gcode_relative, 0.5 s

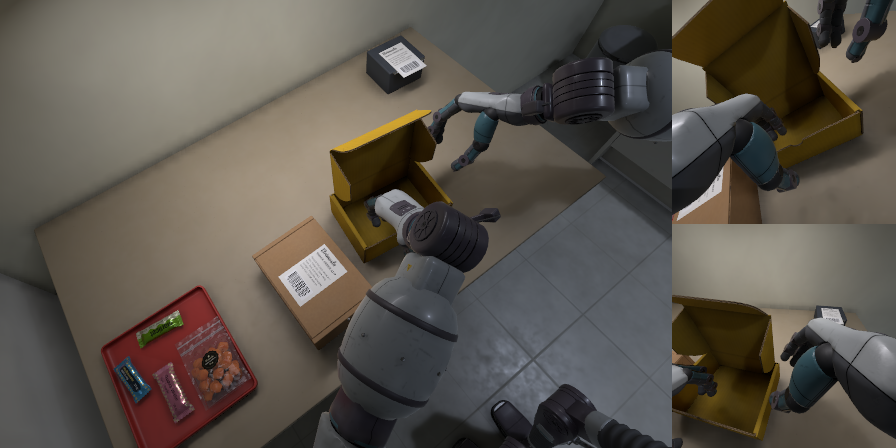R 680 -124 148, 7 50 -86, 98 -19 -3, 61, tips 22 17 153, 30 99 155, 6 99 155. L 623 59 70, 1 -1 -100, -100 8 -1, 71, tips 21 -12 153, 30 -103 155, 6 -103 155. Base. Camera 413 335 776, 38 -24 -89, -61 -79 -4

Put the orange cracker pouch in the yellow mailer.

T2 G91 G1 X-0.1 Y4.6 Z39.9 A0.0 B0.0 C-1.5 S71.3
